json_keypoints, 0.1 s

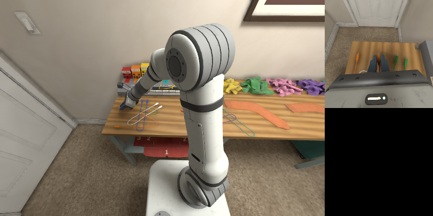R 429 404 83, -3 69 -72, 99 10 5, 11. Base. Camera 1 151 578, 65 1 -76, 2 -100 0
{"arm": {"points": [432.2, 321.2, 169.0, 413.5, 402.8, 81.7, 443.8, 405.8, 83.3]}, "base": [0.0, 0.0, 0.000]}

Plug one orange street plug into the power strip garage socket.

{"arm": {"points": [453.1, 331.0, 192.0, 441.3, 397.1, 92.0, 461.4, 400.0, 93.6]}, "base": [-0.1, -0.1, 0.001]}
